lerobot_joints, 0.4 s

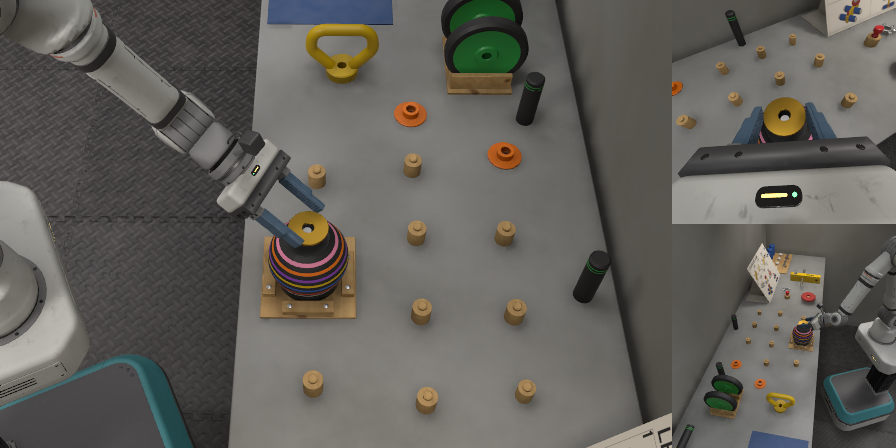R joints -2 16 138 -106 44 -30, 518 -129 1017, 52 -64 -56, -78 -63 0, 57. Torso joints 516. Camera 256 -772 2041, 24 50 -83, 90 -43 0
{"j1.pos": -2.4, "j2.pos": 16.2, "j3.pos": 138.0, "j4.pos": -106.3, "j5.pos": 43.9, "j6.pos": -30.4, "grip.pos": 52, "t1.pos": 516.0}

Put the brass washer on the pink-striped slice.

{"j1.pos": -2.4, "j2.pos": 16.9, "j3.pos": 138.5, "j4.pos": -107.7, "j5.pos": 43.9, "j6.pos": -28.2, "grip.pos": 43, "t1.pos": 516.0}
